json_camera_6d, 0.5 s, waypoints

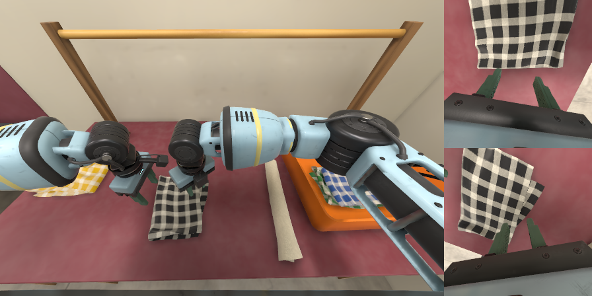R -81 125 466, -5 67 74, 76 -46 47, 34. L -227 132 459, 3 69 72, -11 72 -68, 63. Base. Head 0 45. Camera 1315, 0 -71 -70
{"right": {"position": [-0.081, 0.125, 0.466], "rotation": [-0.650, -0.583, 0.488, 0.758, -0.456, 0.466], "gripper": 0.034}, "left": {"position": [-0.227, 0.132, 0.459], "rotation": [0.994, 0.054, -0.096, -0.105, 0.723, -0.682], "gripper": 0.063}, "base": [0.000, 0.000, 0.000], "head": [0.001, 0.782]}

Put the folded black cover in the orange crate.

{"right": {"position": [-0.091, 0.153, 0.432], "rotation": [-0.883, -0.381, 0.275, 0.468, -0.652, 0.597], "gripper": 0.046}, "left": {"position": [-0.226, 0.151, 0.432], "rotation": [0.993, 0.052, -0.102, -0.106, 0.741, -0.663], "gripper": 0.060}, "base": [0.000, 0.000, 0.000], "head": [0.001, 0.782]}
